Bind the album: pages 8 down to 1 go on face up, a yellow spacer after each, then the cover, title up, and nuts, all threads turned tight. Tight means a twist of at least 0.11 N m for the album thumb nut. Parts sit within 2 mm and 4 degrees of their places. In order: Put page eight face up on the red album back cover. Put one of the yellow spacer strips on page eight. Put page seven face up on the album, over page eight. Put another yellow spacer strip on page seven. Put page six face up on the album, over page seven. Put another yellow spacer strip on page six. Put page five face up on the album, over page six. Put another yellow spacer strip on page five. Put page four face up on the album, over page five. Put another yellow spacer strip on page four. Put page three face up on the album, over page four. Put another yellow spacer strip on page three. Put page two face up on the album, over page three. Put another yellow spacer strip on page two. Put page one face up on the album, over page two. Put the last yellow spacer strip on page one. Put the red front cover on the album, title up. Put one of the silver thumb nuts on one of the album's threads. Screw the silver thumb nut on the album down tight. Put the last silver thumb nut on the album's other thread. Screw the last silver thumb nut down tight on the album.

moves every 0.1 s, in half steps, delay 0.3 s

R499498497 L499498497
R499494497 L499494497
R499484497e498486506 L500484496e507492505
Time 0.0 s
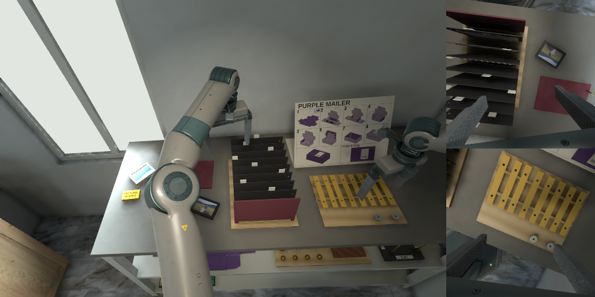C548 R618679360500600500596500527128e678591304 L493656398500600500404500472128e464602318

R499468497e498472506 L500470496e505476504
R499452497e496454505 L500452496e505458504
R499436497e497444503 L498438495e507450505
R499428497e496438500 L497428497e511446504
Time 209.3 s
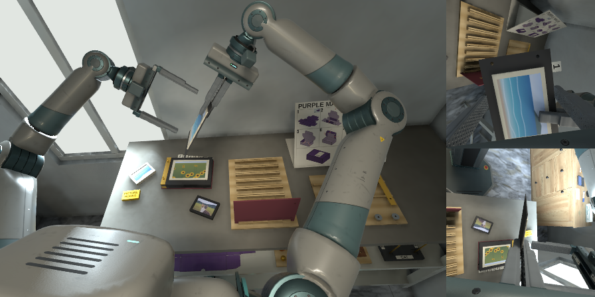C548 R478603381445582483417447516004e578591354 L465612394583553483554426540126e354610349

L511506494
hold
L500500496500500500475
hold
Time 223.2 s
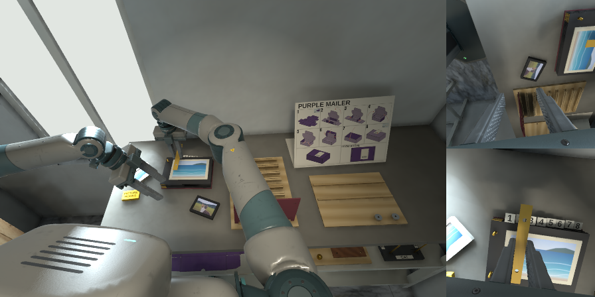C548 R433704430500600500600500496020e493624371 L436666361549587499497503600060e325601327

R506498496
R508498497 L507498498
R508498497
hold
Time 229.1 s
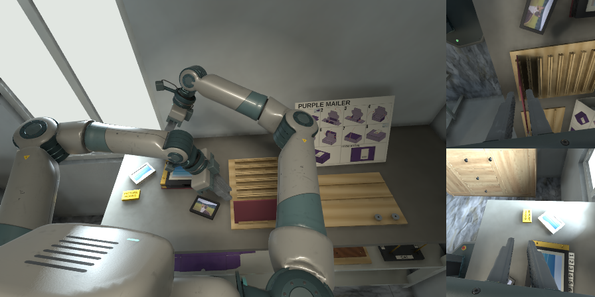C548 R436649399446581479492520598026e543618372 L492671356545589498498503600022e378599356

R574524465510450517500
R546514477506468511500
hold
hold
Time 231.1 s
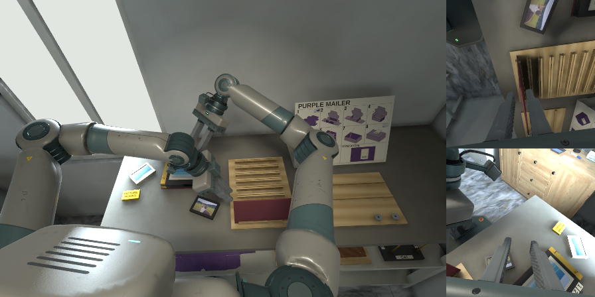C548 R459655389447572456436500577037e557632367 L493673356545589499498503600022e379601356

L536574495
L524550494500500500500
hold
L503508497
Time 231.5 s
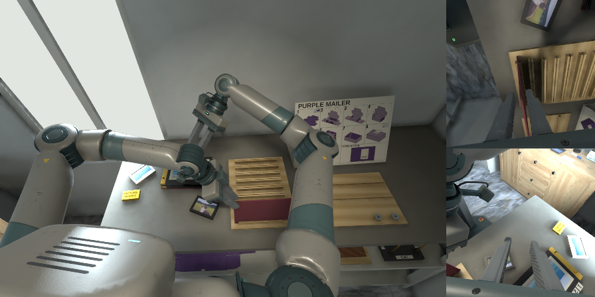C548 R459655389447572456436500577037e557632367 L499686356545589498498503600022e386610359

L499500497500500500478
hold
hold
hold
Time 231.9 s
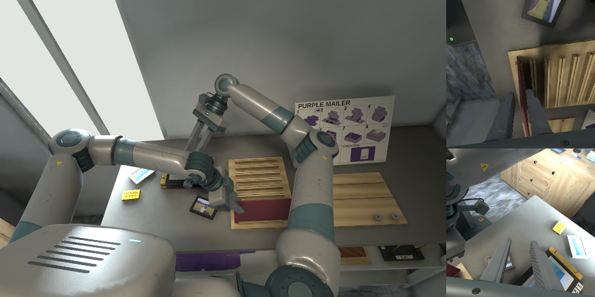C548 R459655389447572456436500577037e557632367 L501691355545589498498503600019e388612359

hold
L499498497
hold
hold
hold
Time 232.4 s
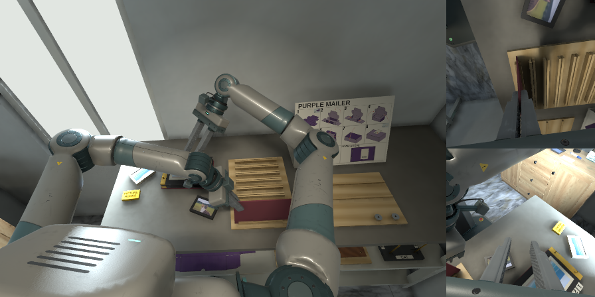C548 R459655389447572456436500577037e557632367 L501691356545589498498503600003e388612359

L499476497
L498452499e499468497
L497422501500502500500
L492408503503506499500
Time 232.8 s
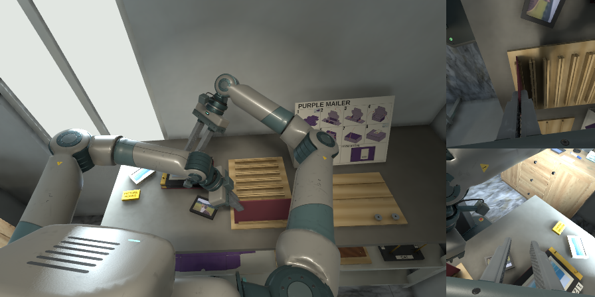C548 R459655389447572456436500577037e557632367 L501691356545589498498503600003e389612359

L470414505512526503500
L445430508521552506500
L418444511533578509500
L402452513539596511500e434474483
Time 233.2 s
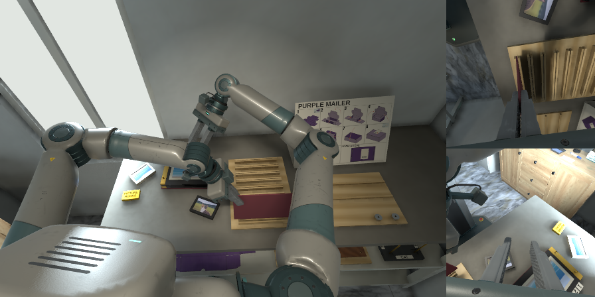C548 R459655389447572456436500577037e557632367 L501680356544590498500503600003e388606359

L393454514544604513500
L389456514546608514500
L389456514546608514500
L388454516545610516500e427476471
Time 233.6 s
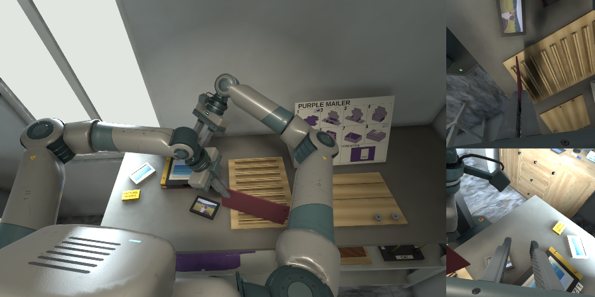C548 R459655389447572456436500577037e557632367 L489672359538592496540487591003e380600357

L388454518545610516500e424478468
L389454519545610516500e426476464
L391454520545610516500e418484461
L391454520545610516500e418486457
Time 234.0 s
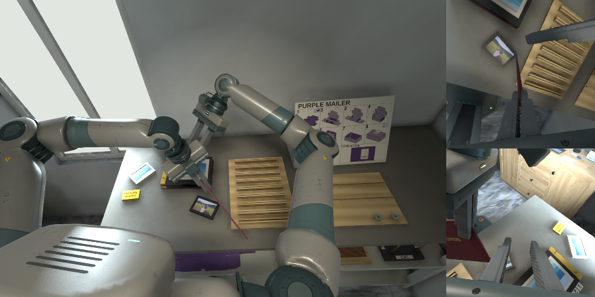C548 R459655389447572456436500577037e557632367 L472665361529596500584474548003e369596353

L393454520545610516500
L396454519544608515500
L405458516540598514500
L417462515534586511500
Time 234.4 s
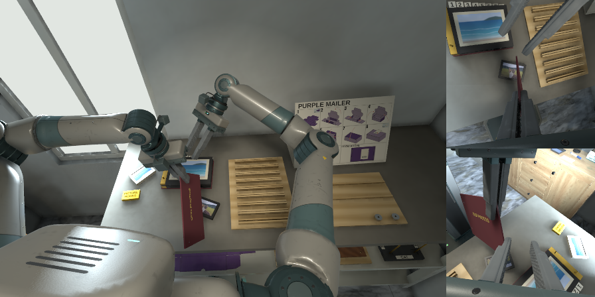C548 R459655389447572456436500577037e557632367 L453657366523597510595479478003e353591345

L435470511527568508500
L454478508520550508500e456506470
L473486502511530504500e475502482
Le488500491
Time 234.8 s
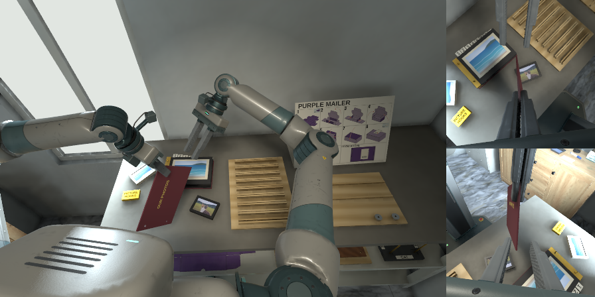C548 R459655389447572456436500577037e557632367 L439651369524595518573494432003e340593337

L496496499
hold
hold
hold
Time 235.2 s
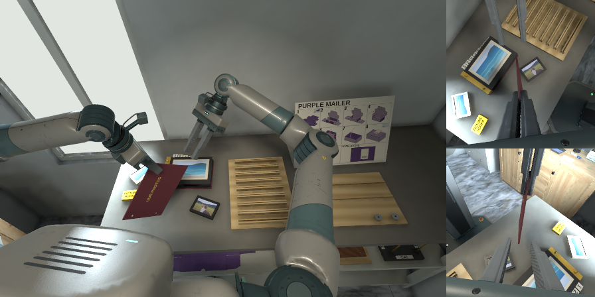C548 R459655389447572456436500577037e557631367 L435650369525595519564499423003e337593335

hold
hold
L501498496
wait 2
R487514484501500498500
R474532473
R460552460499500497500
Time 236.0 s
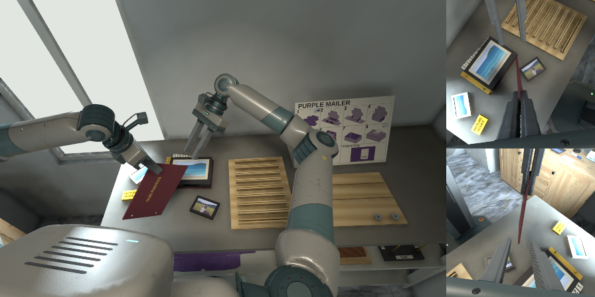C548 R459655389447572456436500577037e557632367 L436650369525595519564499423003e337593335

R452562458e483534500 L501498498502500501500
R452564458
R460556460
R472538472
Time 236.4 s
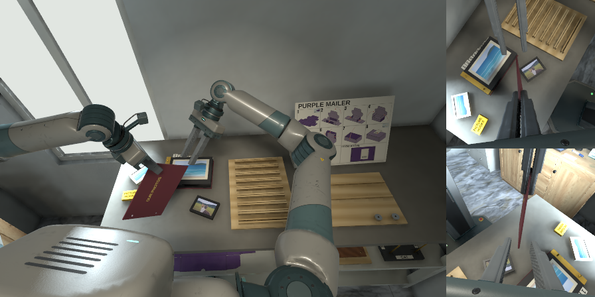C548 R455660385448573456436501577037e556634367 L436650369525595519564499423003e337593335

hold
hold
R499500497502500501464
hold
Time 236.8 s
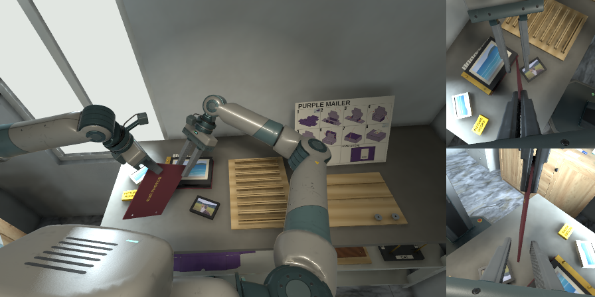C548 R448669380448573456436502577037e554639367 L436650370525595520564500423003e337592335

hold
R501498498500500500500
hold
hold
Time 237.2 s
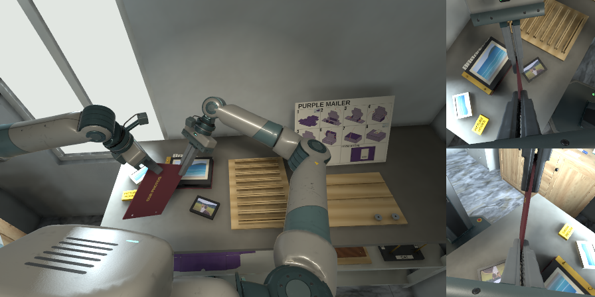C548 R448669380448573456436501577003e554640367 L436650370524595520564500423003e337592335

L501498496500500500521
hold
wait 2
R501500498 L500494496
R506518502497502501500 L493474491
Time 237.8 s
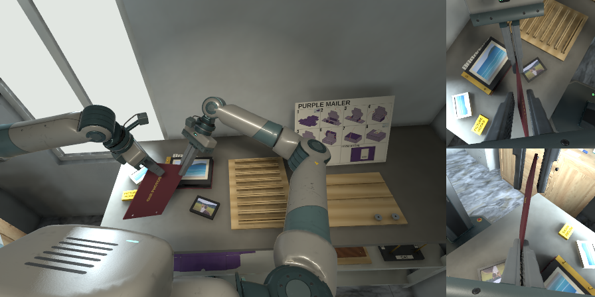C548 R448670380448573456436501577003e554640367 L436650370525595520564500423024e337592335

R514538508493506502500 L485446488500500500505
R521546513478520500500 L474412485500498500500
R526538517461534500500 L462398492499494502518e483450467
R528524522442552499500 L457450522497484501500e487478480
R529516524428562497500 L458520559497472503519e494512500
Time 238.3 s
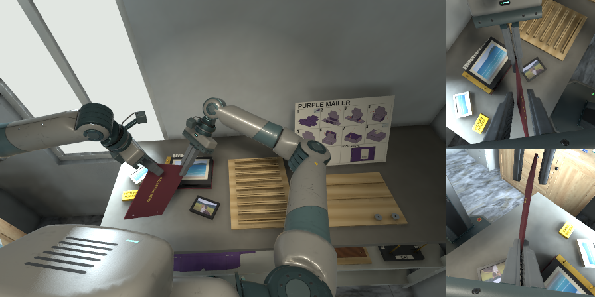C548 R449672381448573456437502577003e554641366 L435647369525595520564499423029e337591334

R529510529419570498500 L459584589495464502500e502546518
R532510534415574499500 L458614606497460503520
R533508537413576498500e564544452 L458622608497460503500
R533508537413576498500e568540447 L458624606499460504519
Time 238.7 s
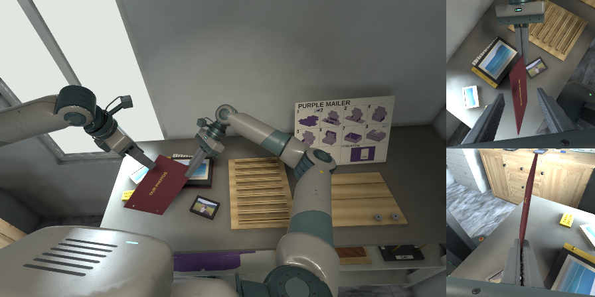C548 R453677384437561452456523587003e560648362 L429637371523595521569499428066e334586330

R535508537412574500500e570534444 L456624605499460504500
R536510540414574500500 L456624605499460504511
R535512542414574500500 L458628602499460504500
R534514544416572499500 L463632593499464504508
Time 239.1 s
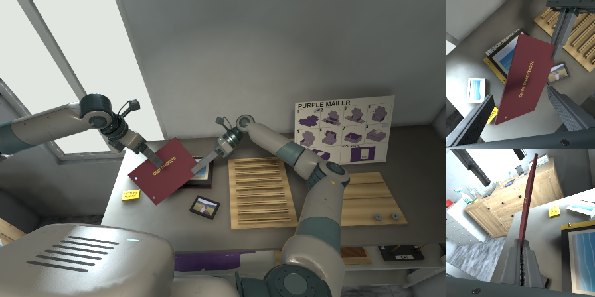C548 R458679390418540458491563577003e570655355 L423656388517596522583498444105e336596335

R532518538425564499500 L469634574499470502500
R528526533438554499500 L477628553501478503503e527570524
R521544523452542501500 L486614531e519560516
R513562516468528500500e505540470 L492592514502494501500
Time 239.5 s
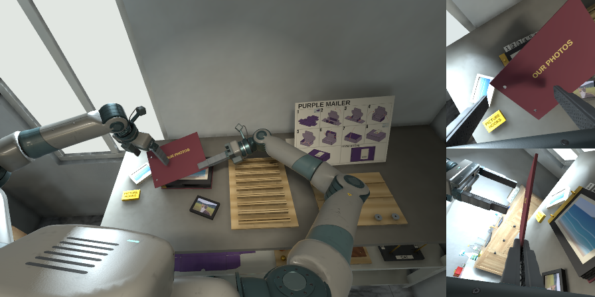C548 R463681396405525480516591538003e582659345 L416676404510597523593499463124e340606340

R506570507480516501500 L498560506
R501566503491508501500 L497532501
R498548499
hold
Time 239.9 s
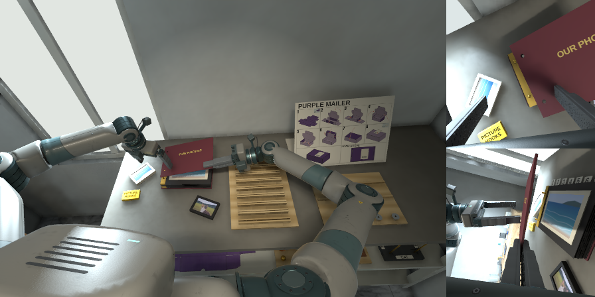C548 R467689401402522499522598502003e588663337 L414696412507597523596500472127e343618343

hold
hold
hold
hold
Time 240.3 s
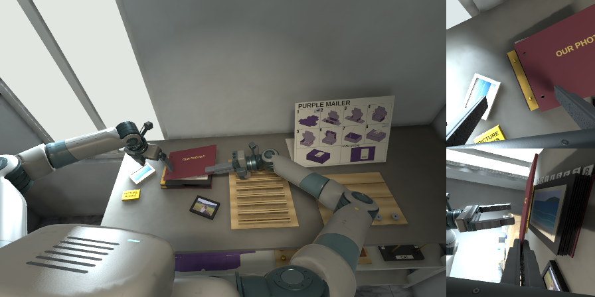C548 R467696402402522500522598499003e586667336 L414699412507597524596500472127e344618343

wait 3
L499496497
hold
hold
R480500496501502503500
R465504497500502504500
R458508497
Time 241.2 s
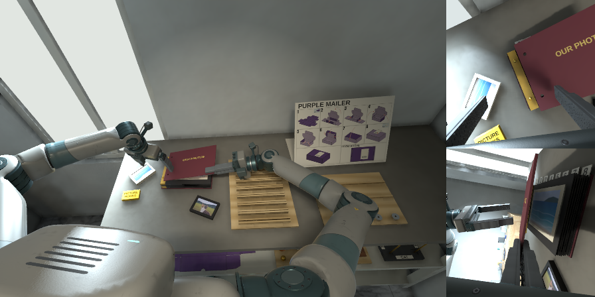C548 R467697402402522500522598499003e586667336 L414698412507597524596500472127e343618343

R467508498
R481508499
R490508498 L499498497
R494510498
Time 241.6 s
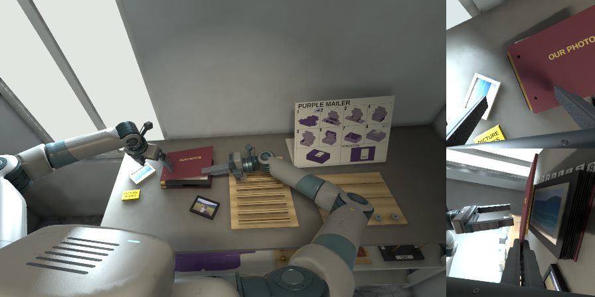C548 R462698402402520501520598499003e583670337 L413698412507597524596500472127e343618343

R497510497
R499516497
R499518497
R499518497
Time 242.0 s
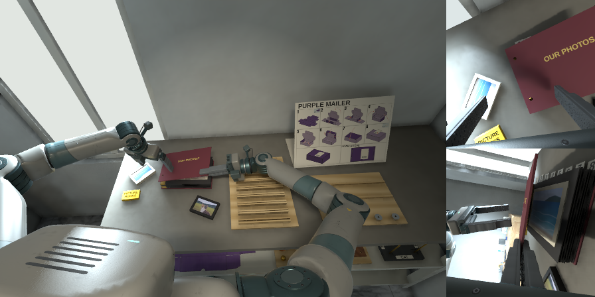C548 R461700402402520501520598499003e582671337 L413698412507597524596500472127e343618343

R499512497
hold
hold
hold
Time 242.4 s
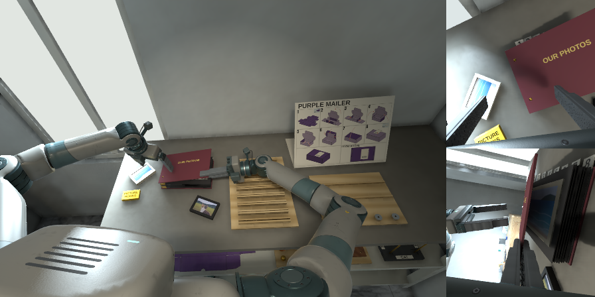C548 R461703402402519501519598499003e581673336 L413698412507597524596500472127e343618343

hold
hold
R503496497
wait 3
R503498499502500501540
R503498499502500501540
R503498499500500500540
R499496497500500500514
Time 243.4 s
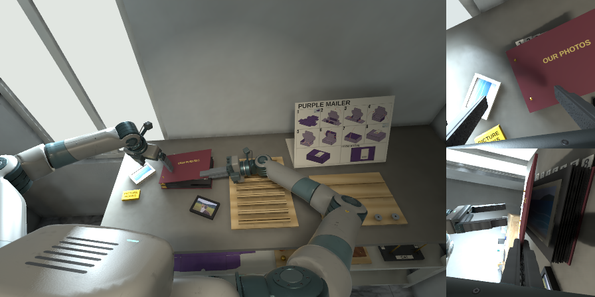C548 R461703402402520501520598499003e581673336 L413698412507597524596500472127e343618343

R499496497
hold
R501498498
R512498496e504496500
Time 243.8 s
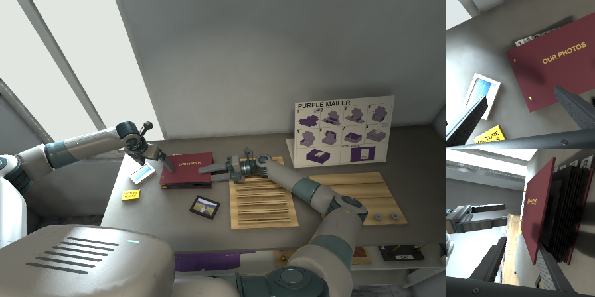C548 R461703402402520501520598499054e581673336 L413698412507597524596500472127e343618343

R526498493e513494494
R540498492e520492488
R545498490e523494485
R547496490e524494484
R544490492e523490485
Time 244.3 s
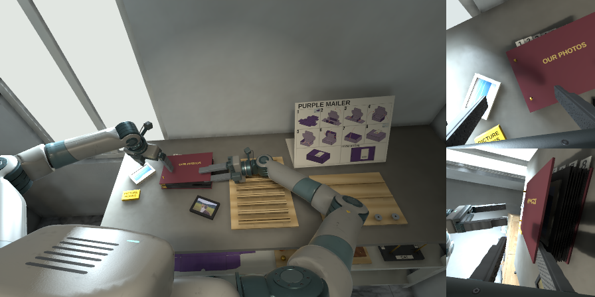C548 R463703402402520501520598499054e582673336 L413699412507597524596500472127e343618343

R543468493e529478488
R539442494501500498505e532462495
R532426495504496489500e535438509
R521426495508490475513
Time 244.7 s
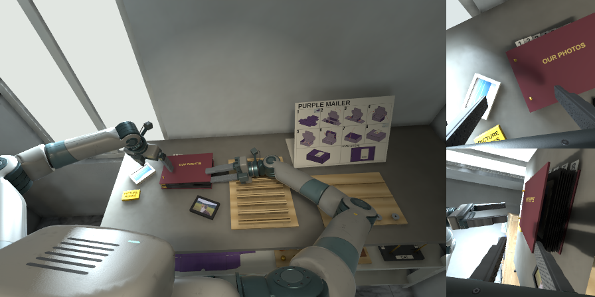C548 R470702400402520501520598499054e586671333 L413698412507597524596500472127e343618343

R502454494514482454500
R484490492520474433515
R471518493525468415500
R465532495530466402514
